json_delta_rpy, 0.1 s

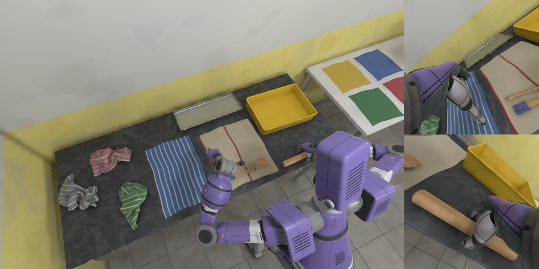R 373 -273 23, -14 -1 -99, 99 1 -14, 58, tips 15 10 124, 21 83 125, 4 83 125, -12 84 122. L 461 301 259, 0 0 -100, -100 0 0, 96, tips 15 12 123, 21 -106 124, 4 -106 125, -12 -107 122. Base. Camera 98 532 1308, 45 -19 -87, -38 -92 0

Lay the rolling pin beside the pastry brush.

{"right": {"grip": 0.51, "thumb": {"thumb_x": 0.0, "thumb_y": 2.5, "thumb_z": 0.0}, "index": {"index_x": 0.0, "index_y": -2.5, "index_z": 0.0}, "middle": {"middle_x": 0.0, "middle_y": -2.6, "middle_z": 0.0}, "ring": {"ring_x": 0.0, "ring_y": -2.4, "ring_z": 0.0}}}
